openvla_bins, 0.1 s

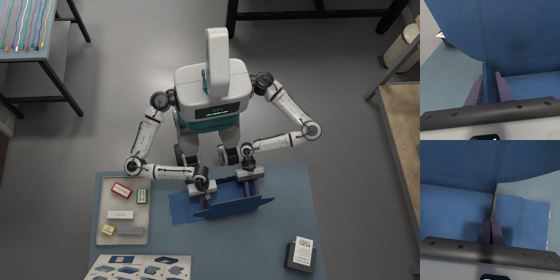R -29 316 1641, 4 66 75, -98 17 -10, 2. L 208 295 1619, 14 97 21, -98 17 -14, 31. Base. Camera 1654, 2 -38 -92

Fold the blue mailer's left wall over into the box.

128 128 128 128 128 128 0 130 129 130 130 128 129 39 128 128 128
